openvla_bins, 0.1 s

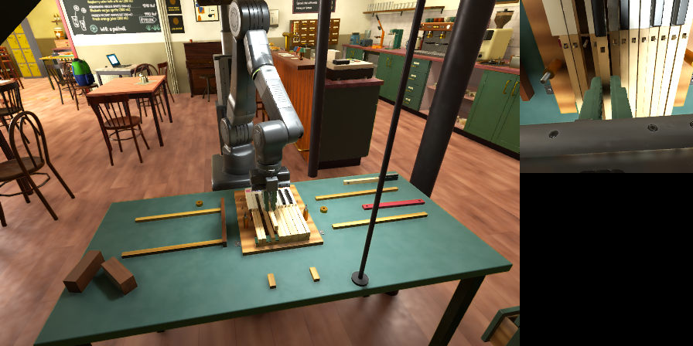R 31 101 815, 3 90 44, 99 -10 13, 9. Base. Camera 1323, -3 -87 -49

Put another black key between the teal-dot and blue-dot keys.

129 130 129 128 128 128 1 128 128 128
